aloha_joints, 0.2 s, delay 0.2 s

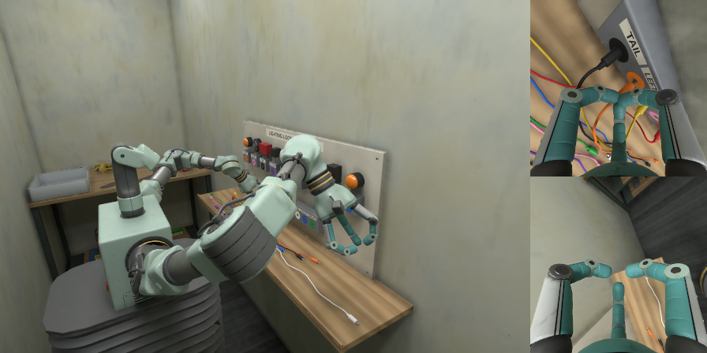R joints 157 55 -130 104 -138 131 42, 444 -474 284, 30 -51 -81, -41 70 -59, 23, tips 0 -19 133, 17 9 133, -17 9 132. L joints 117 55 -111 110 -128 75 37, 595 300 96, 61 -2 -80, 80 -2 61, 1, tips 0 7 130, 9 -3 133, -8 -3 133. Torso joints 218. Base. Camera 2 -878 640, 44 84 -31, 88 -48 -4
[2.036, 0.968, -1.939, 1.916, -2.231, 1.308, 0.653, 0.01, 0.000, 0.007, 0.130, 0.009, -0.003, 0.133, -0.008, -0.003, 0.133, 2.746, 0.968, -2.272, 1.811, -2.408, 2.291, 0.738, 0.16, 0.000, -0.019, 0.133, 0.017, 0.009, 0.133, -0.017, 0.009, 0.132, 0.218, 0.000, 0.000, 0.000]

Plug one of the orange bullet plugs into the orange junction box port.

[2.027, 0.954, -1.934, 1.881, -2.219, 1.297, 0.637, 0.00, 0.000, 0.004, 0.128, -0.002, 0.001, 0.125, 0.003, 0.001, 0.125, 2.742, 0.967, -2.271, 1.807, -2.407, 2.288, 0.738, 0.16, 0.000, -0.020, 0.132, 0.017, 0.010, 0.133, -0.017, 0.009, 0.132, 0.218, 0.000, 0.000, 0.000]
